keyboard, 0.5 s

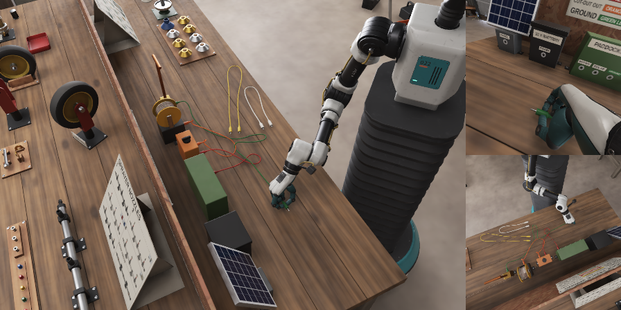R 126 1307 806, 17 92 -37, -90 0 -43, 2, tips 18 34 106, 18 58 108, 7 44 66, -9 40 59, -21 39 53. Base. Camera 1313, -4 78 63, 100 5 0

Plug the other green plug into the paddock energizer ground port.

> a39 r44 w30 i1 e22 l1 x2 thumb 0 2 0 index 1 -2 -1 middle 0 1 -2 ring 0 2 -1 little -1 2 -1
